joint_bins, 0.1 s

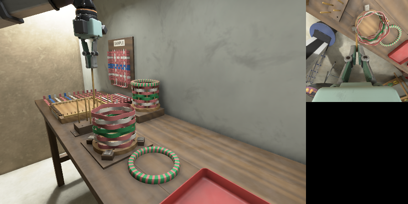R joints 33 107 100 100 0 -107 -69, 580 -345 301, 0 0 -100, 59 -81 0, 5. Torso joints 649. Base. Camera 364 -893 327, 65 71 -28, 74 -67 0

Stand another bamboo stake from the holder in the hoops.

128 128 127 127 127 130 128 0 128 128 128 128
